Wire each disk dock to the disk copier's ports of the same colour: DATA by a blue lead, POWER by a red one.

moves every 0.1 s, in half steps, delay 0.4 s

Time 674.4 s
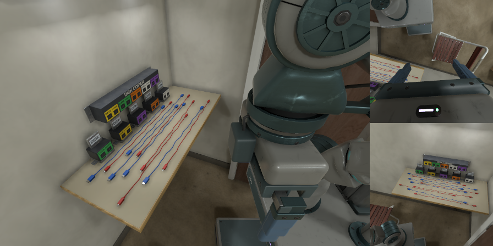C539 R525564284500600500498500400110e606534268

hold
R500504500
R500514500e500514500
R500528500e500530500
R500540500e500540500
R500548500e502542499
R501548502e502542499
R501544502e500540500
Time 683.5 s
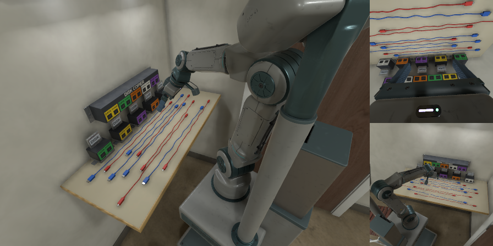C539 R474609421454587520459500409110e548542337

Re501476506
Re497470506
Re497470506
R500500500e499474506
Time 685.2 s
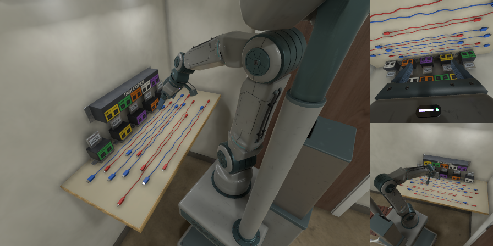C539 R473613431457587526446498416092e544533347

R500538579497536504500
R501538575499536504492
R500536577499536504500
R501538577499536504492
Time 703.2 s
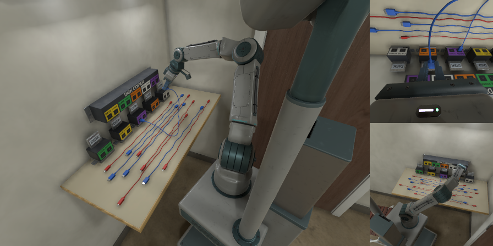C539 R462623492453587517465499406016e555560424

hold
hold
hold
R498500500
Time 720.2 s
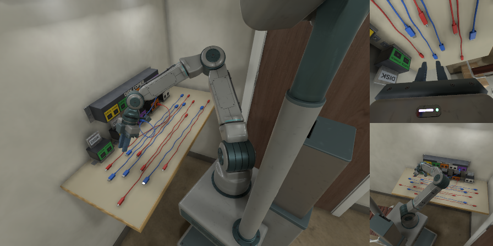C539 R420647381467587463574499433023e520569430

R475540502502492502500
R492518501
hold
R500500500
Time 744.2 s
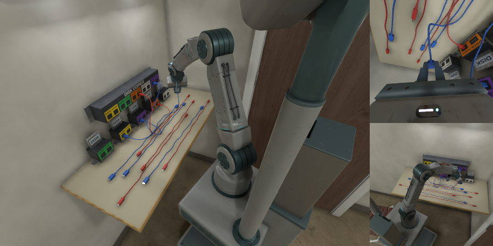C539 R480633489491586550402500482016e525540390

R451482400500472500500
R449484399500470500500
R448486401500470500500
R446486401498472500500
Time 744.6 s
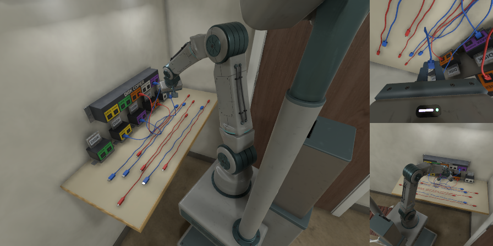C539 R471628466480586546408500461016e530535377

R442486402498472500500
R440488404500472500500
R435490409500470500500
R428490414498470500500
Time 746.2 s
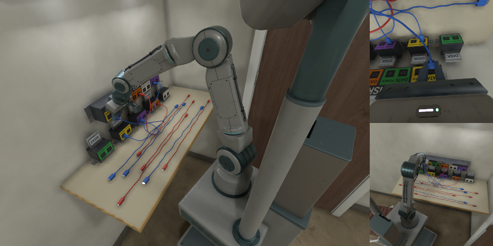C539 R414622414455587521458500409016e518537378

R493500503
R484500507
R478502510
R478502510
R480500509
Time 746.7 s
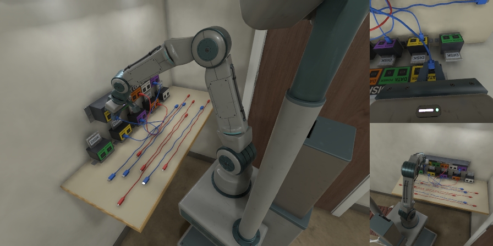C539 R414622414454586521458500409016e518538378

R478500510
R480500511
hold
R493500505
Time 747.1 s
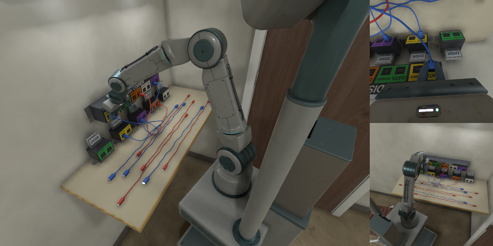C539 R410622415455587521458500409016e514539381

R500500500
R502500498
hold
R502500500
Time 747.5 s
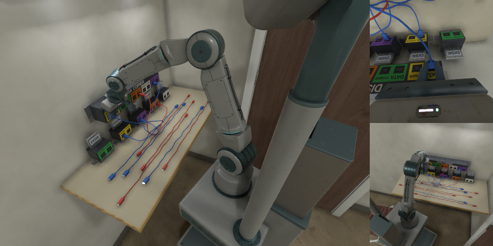C539 R409622416456587521458500409016e514539381

hold
hold
hold
hold
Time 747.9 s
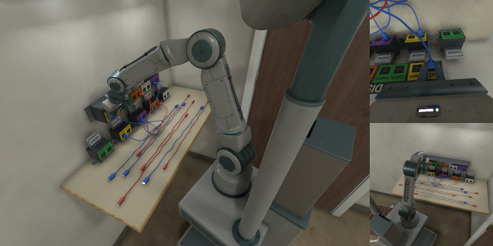C539 R409622416454586521458500409016e515539381

R504500499
hold
hold
R504500499500500498510
R504500499500500498509
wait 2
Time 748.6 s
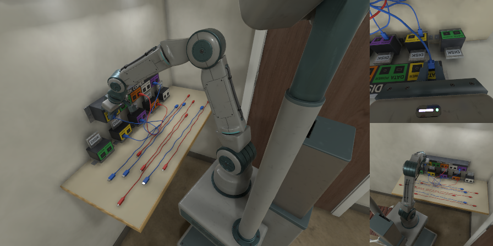C539 R409622416454586521458500409016e515539380

R504494499
R515488495500502500500
R537482488500508500500
R564480481500518500500
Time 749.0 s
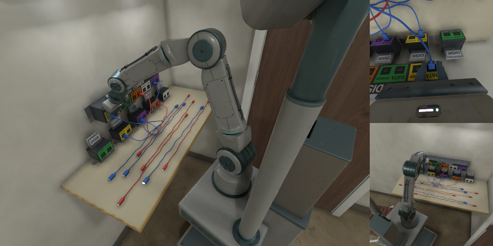C539 R410622416455586522458501409025e515539380

R588486483500526500500
R600500495500532500500
R601516516498534500500
R597524538498534500500
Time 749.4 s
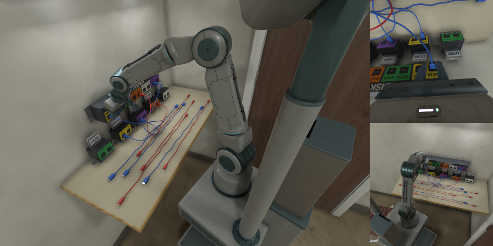C539 R418619413456586525452500412025e522536374

R588528556500534500500
R580530567500534498500
R572532576500534498500
R569534581500534500500
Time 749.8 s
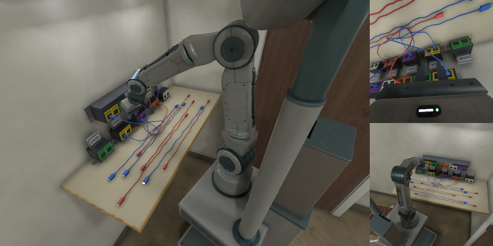C539 R440621416463586534432499427025e533533363

R565534583500534500500
R562534584500534498500
R562534586500534498500
R562534584500534500500
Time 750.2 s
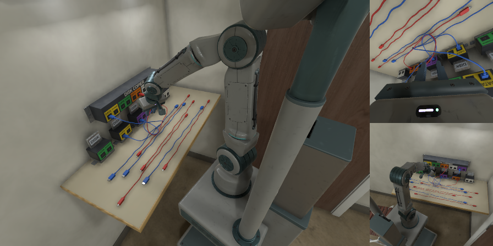C539 R456628432473586542415499447025e534533365

R562534584500534500500
R560536584500534500500
R560538584500534500500
R560538584502534500500e479522559
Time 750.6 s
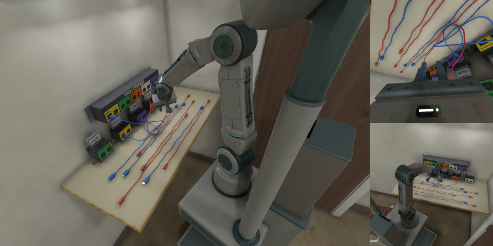C539 R470636451485587548404500470025e530534374

R556540583502534500500
R552542586500534500500
R537544588500534498500
R521548589500534498500
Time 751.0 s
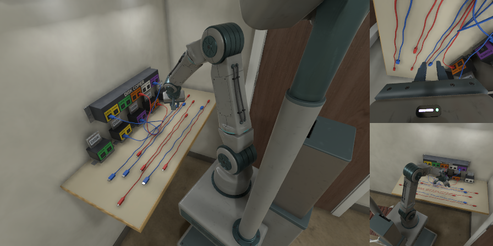C539 R483644470498587550400500496025e525538386

R495548586500534500500
R468544580500534500500
R448536564502528500500
R439526546502518500500
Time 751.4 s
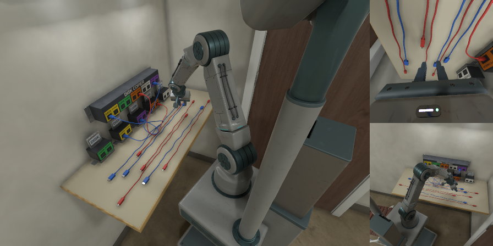C539 R491654489511587548402500522025e517547402

R452514528502508500500e472538530
R476506512
R493502503500500500500
hold
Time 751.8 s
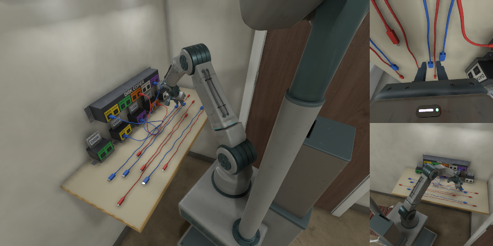C539 R482662503521587545409500542025e505561415

R498500500
hold
hold
hold
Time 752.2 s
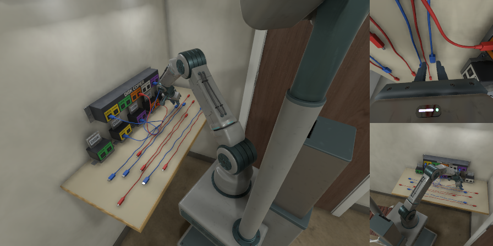C539 R478663505522587545410500543025e504563417

hold
R498500500
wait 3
R500508502500502500500
R498518502
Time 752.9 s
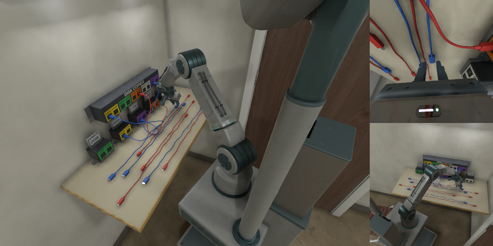C539 R478663505521587545410500543025e504563417

R497520504
R499516504
R497508504
R493504505
R496508501
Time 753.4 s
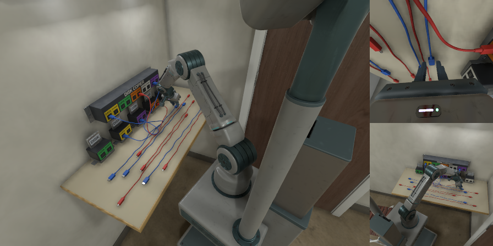C539 R478666505522587545410500544025e503565418

R502512498
R502510498
hold
hold
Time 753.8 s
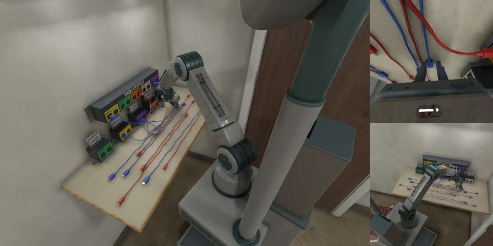C539 R477668506522587545410500544025e502566419

R502504500500500500475
hold
hold
hold
hold
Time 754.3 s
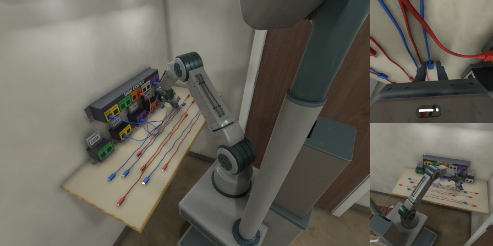C539 R477668506522587545410500544025e501566419

hold
R502494500
R502482498500496500500
R507462497500486500500
R512450492500476500500
R519446487500468500500
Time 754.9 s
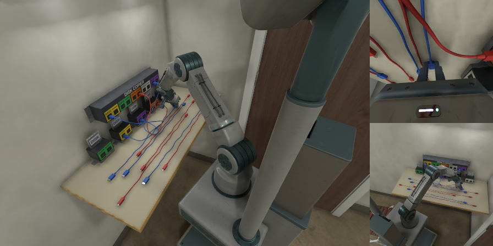C539 R477668506522587545410500543016e502566419

R523448484500464500500
R524452480500464500500
R525454476500462500500
R522456469500462500500
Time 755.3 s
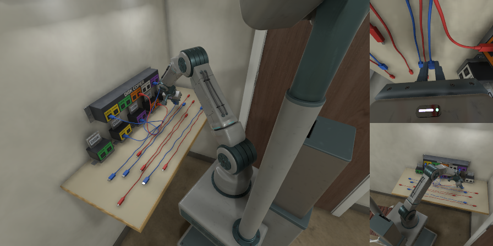C539 R480659504514586548404500528016e509558414

R518460465498464500500
R507466459498464500500
R496474453500462502500
R482484450500462502500
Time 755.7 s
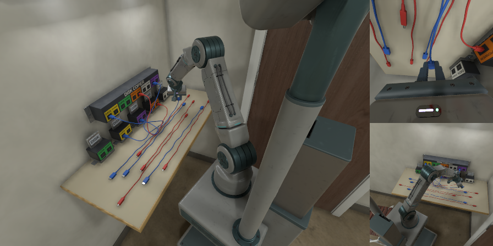C539 R485648499500586551400500500016e522548407

R470496454500462500500
R457510466500462500500
R451520477500462500500
R449526489500464500500
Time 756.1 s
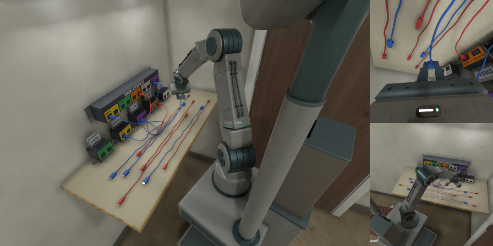C539 R485643489485586548404500472016e532542400

R447530499500464500500
R448532505500462500500
R452534510500462502500
R453534512500462502500e530552572
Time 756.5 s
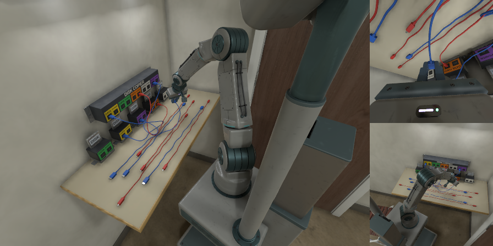C539 R474646483473586543416500446016e536544404

R453534514500462500500
R452532516500464500500
R452528518500466502500
R458522517500476502500
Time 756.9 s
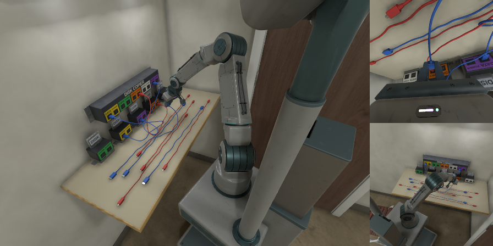C539 R463654485462586533435500424016e540553418

R465516514500486500500
R476508508
R489502504502498500500
hold
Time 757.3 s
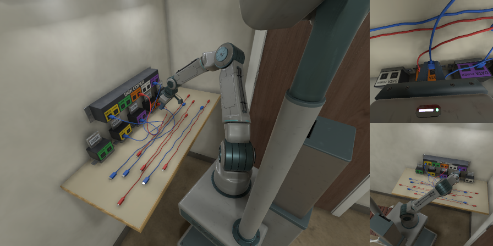C539 R454660489455586522455499411016e543566431

hold
hold
R495500503
R491502506
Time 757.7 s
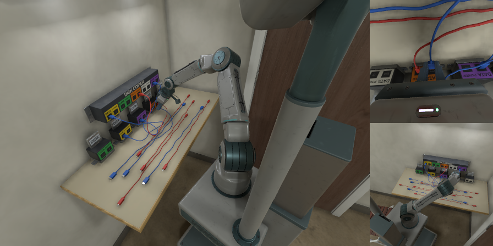C539 R450661490454586521458500409016e541568433

R487502506
R487500506
R482498507
R478500510
R480500511
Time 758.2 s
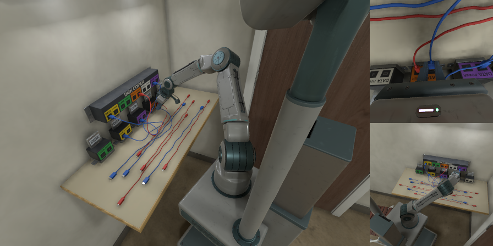C539 R449661491454586521458500409016e539569434

R478500510
R478500510
R486500508
R493500503
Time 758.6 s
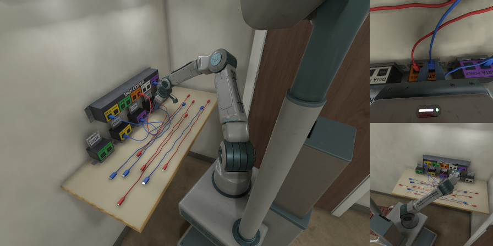C539 R446661492455587521458500409016e537571435

R500500498
R502500498
R502500498
hold
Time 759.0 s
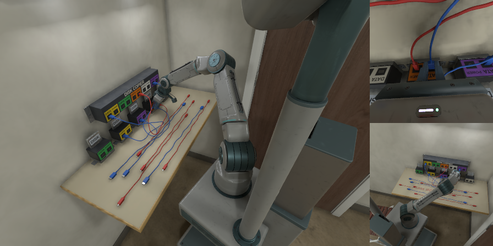C539 R445661492455587521458500409016e536571435

hold
R500500498500498500510
R500500498500498500509
R500500498498500500500
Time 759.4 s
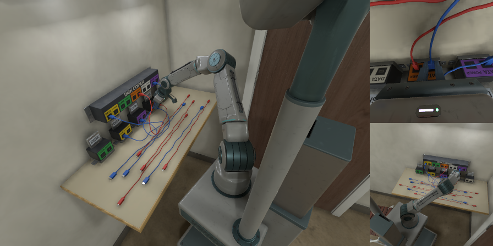C539 R445661492454586522458500409016e536571435

hold
R504494499
R513482494500498500500
R531466483500492500500
R554448471500484500500
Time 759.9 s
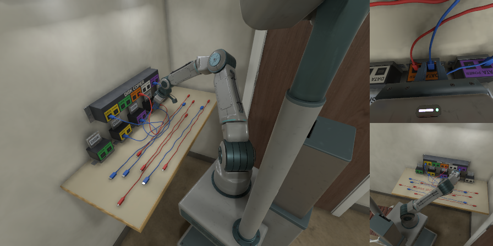C539 R445661492454586521458500409025e537571435

R566436461500476500500e590476475
R570432449500472500500e597480470
R564436438500470500500
R554438426500468500500
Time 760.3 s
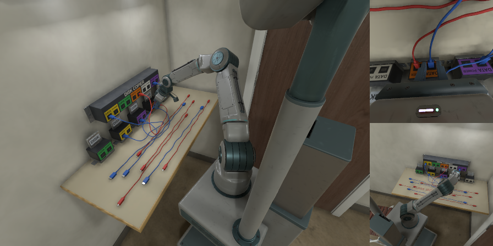C539 R450656490454587519462500408025e545567432

R535448415500466500500
R515462403498466500500
R492476395498468500500
R472486392500468500500
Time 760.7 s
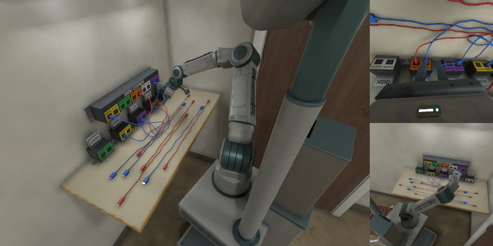C539 R464642478451586510482501402025e564561424

R462496392500468500500
R456500393498470500500e487500506
R456500395498470500500e482502511
R458502395498468500500e474500512
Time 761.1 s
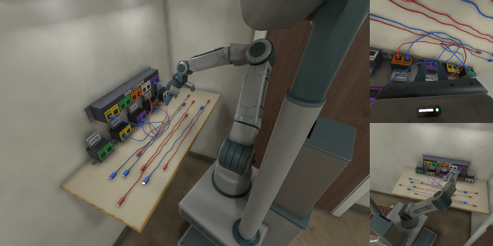C539 R466635457450587498506501400025e570558417

R458502395500468500500
R458500395500470500500
R458500395498470502500
R458502395498470502500
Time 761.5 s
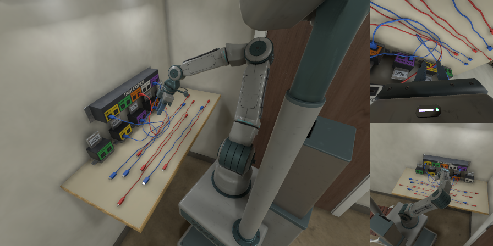C539 R457634433452587486529500404025e565557418

R453506398500468500500
R448508401500468500500
R443516407500470500500
R438524414500470500500
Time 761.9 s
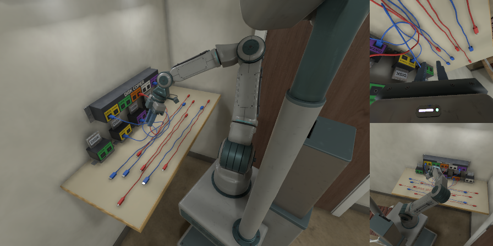C539 R448635410457586475550500414025e556556420

R431534421500470500500
R427542432500470500500e388546525
R425552442500470502500e386558522
R426560448500470502500e388564515
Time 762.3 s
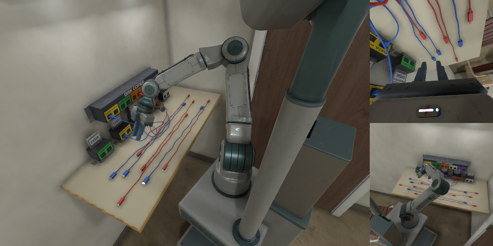C539 R436638389464587466569500428025e537558423

R439564455500474500500
R456562464500482500500
R476548477500490502500
R490524490500496502500
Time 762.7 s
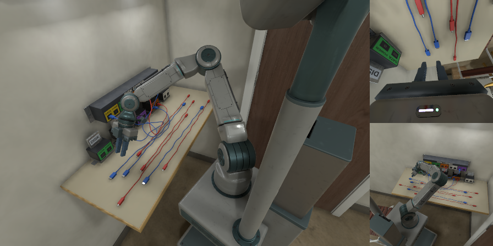C539 R420648374473587458584500446025e512570428

R498506500
hold
hold
hold
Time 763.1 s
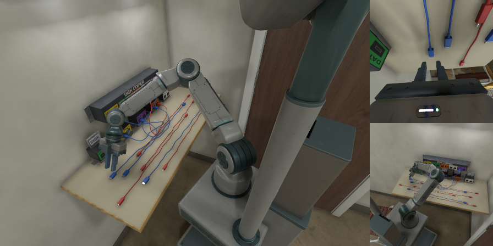C539 R412660367479586455590500457025e500578428

R504522503500498500500
R506542503
R502542500500498500500
R500528498
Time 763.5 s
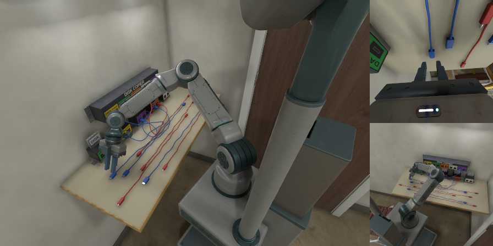C539 R412660367478586455590500457025e500578428

R500518500
R500510500
R500506500
R500504500500500500475
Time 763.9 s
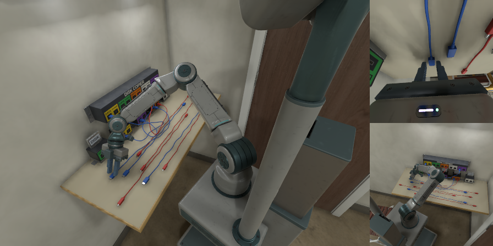C539 R412668367479586454591500458025e498582429

hold
hold
hold
hold
